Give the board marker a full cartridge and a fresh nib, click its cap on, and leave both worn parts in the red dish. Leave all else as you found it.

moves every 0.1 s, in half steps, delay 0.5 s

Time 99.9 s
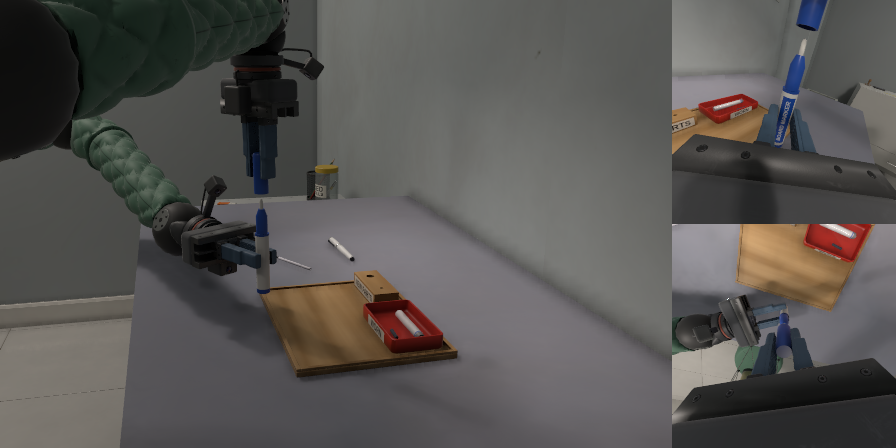C514 R473544482501600499570498429020e439502360 L475573479571500429429500429018e356538610

hold
hold
R498496496
hold
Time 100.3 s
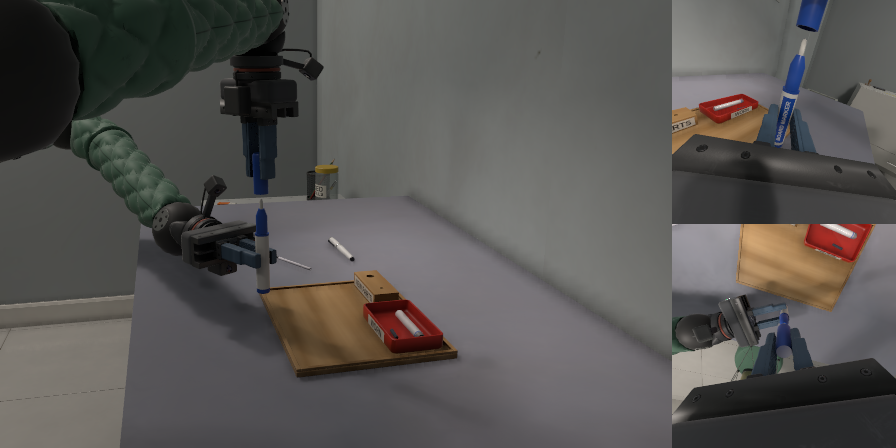C514 R473544482501600499571498429020e439502361 L475573480571500429429500429018e356538611

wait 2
R498504496
R498510496
R498512496501500502500
R499512498
R499512498
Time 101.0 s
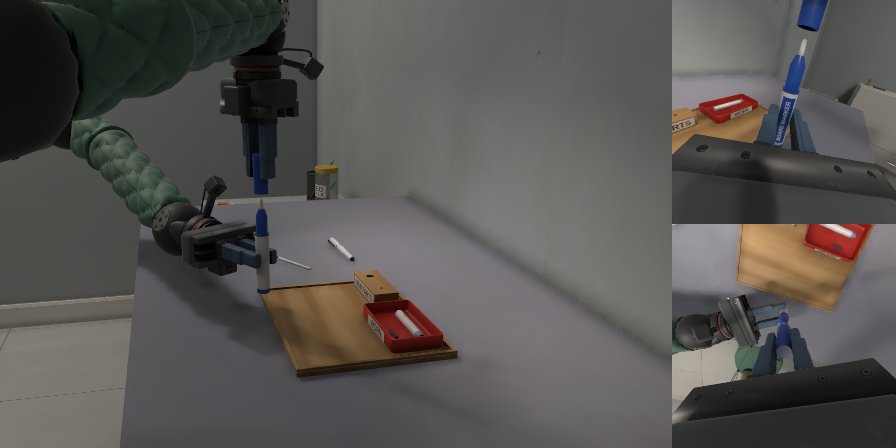C514 R473544481501600499571498429020e439502360 L475573480571500429429500429018e356538611

R497514497
R498522496e508514508
R498530496e509520507
R499534498e508520508
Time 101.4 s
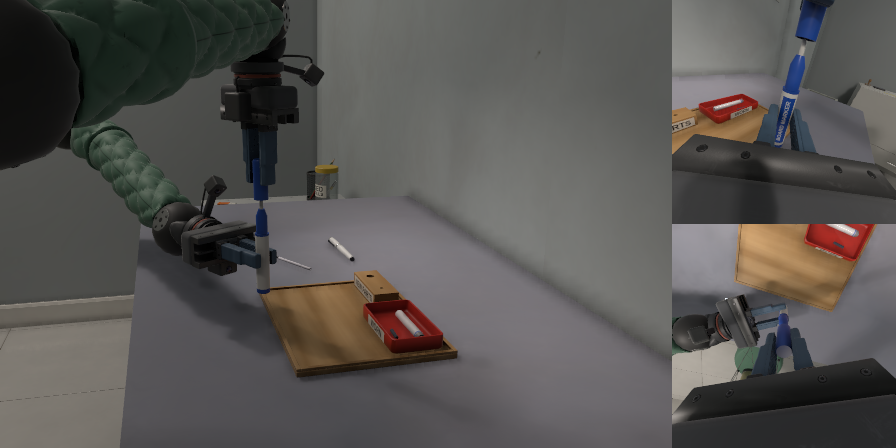C514 R473546481501600499571499429020e439503360 L475573480571500429429500429018e356538611

R498538496e507528506
R498534496e507528506
R499528498
R499526498
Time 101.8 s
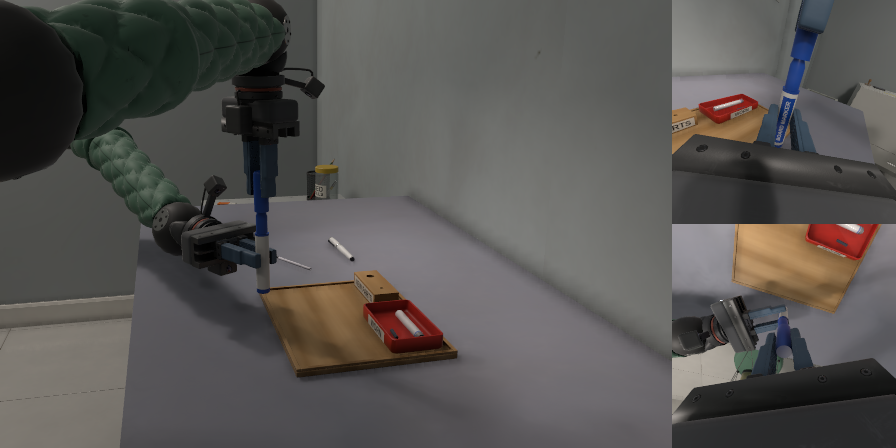C514 R473551481501600499571499429020e440505359 L475572480571500429429500429018e356538611

R498532496
R498530496
R498522496498500501500
R498498496
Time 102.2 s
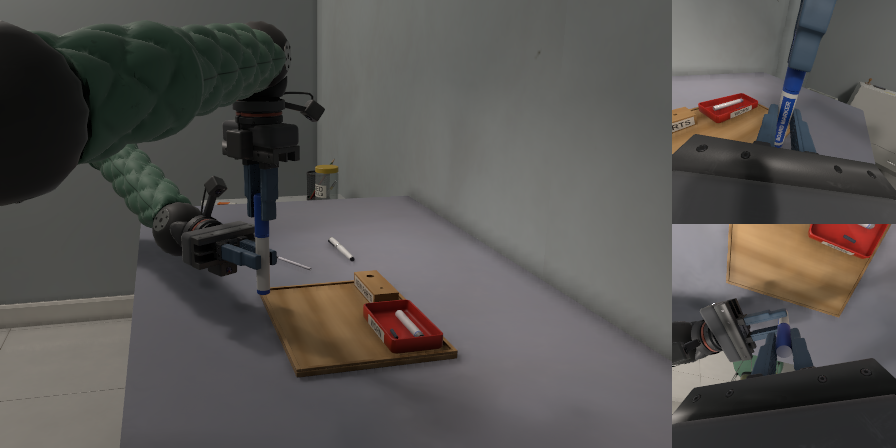C514 R473558481501600500571499429020e441508359 L475573480571501429429500429018e356538610

R497480497
R497482497
hold
hold
